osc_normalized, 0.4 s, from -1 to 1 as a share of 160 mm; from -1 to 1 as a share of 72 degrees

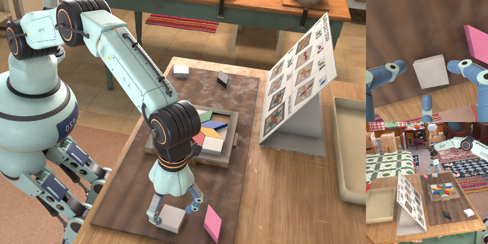R 501 -387 52, -3 5 -100, 61 -79 -6, 70, tips 0 -43 145, 37 22 146, -37 22 145. Base. Camera 639 -948 750, -16 77 -62, 97 23 4

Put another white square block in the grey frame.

[0.006, 0.006, -0.139, -0.006, 0.003, 0.007, 0.02, 0.000, 0.000, 0.000, 0.000, 0.000, 0.000, 0.000, 0.000, 0.000, 0.000, 0.000, 0.000]
